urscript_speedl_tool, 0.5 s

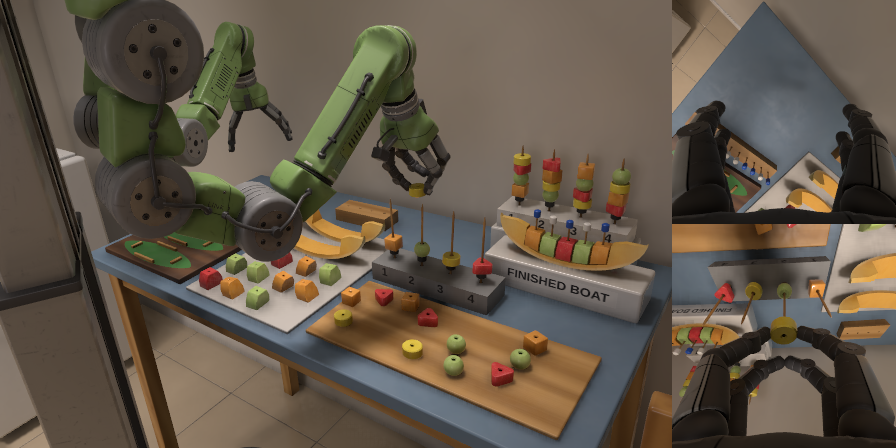R 123 371 943, 24 92 30, -78 0 63, 25, tips 18 -20 146, 18 21 146, -18 7 142, -18 -7 142. L -228 409 1408, 8 98 19, 99 -10 7, 126, tips 18 74 147, 18 -74 147, -18 -74 147, -18 74 147. Base. Camera 583, -3 43 90, 100 8 0

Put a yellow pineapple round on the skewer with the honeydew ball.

speedl(in_tool([-0.028, 0.004, 0.006, 0.00, 0.01, -0.02]), a=5) # right
rq_move(235) # right
set_thumb([0.000, 0.000, 0.000]) # right
set_index([0.000, 0.000, 0.000]) # right
set_middle([0.000, 0.000, 0.000]) # right
set_ring([0.000, 0.000, 0.000]) # right
speedl(in_tool([0.001, 0.000, 0.000, 0.00, 0.00, 0.00]), a=5) # left
rq_move(0) # left
set_thumb([0.000, 0.000, 0.000]) # left
set_index([0.000, 0.000, 0.000]) # left
set_middle([0.000, 0.000, 0.000]) # left
set_ring([0.000, 0.000, 0.000]) # left
set_base([0.000, 0.000, 0.000])
